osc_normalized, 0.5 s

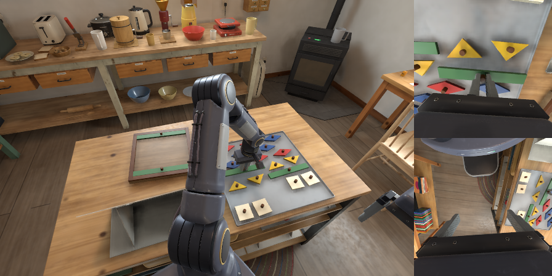R 377 2 398, 0 0 -100, 0 100 0, 110. L 415 462 50, 1 5 -100, -97 24 1, 12. Base. Head 62 46. Camera 11 71 803, 33 61 -72, 88 -47 0

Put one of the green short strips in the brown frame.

[-0.002, 0.001, 0.001, 0.000, 0.000, 0.000, -1.00, -0.354, 0.418, 0.245, 0.002, -0.006, 0.434, 0.86, 0.000, 0.000, 0.000, 0.000, 0.000]
